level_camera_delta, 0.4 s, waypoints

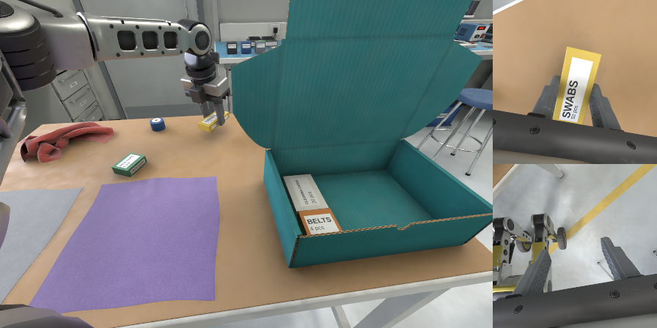R 398 155 -23, -1 100 0, 96 1 -28, 69. L -92 273 545, 10 98 18, 88 0 -48, 39. Base. Head 24 39. Camera 323, 0 63 78, 100 0 0

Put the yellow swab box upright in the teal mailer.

R500500500 L446448362499499501497 E499500
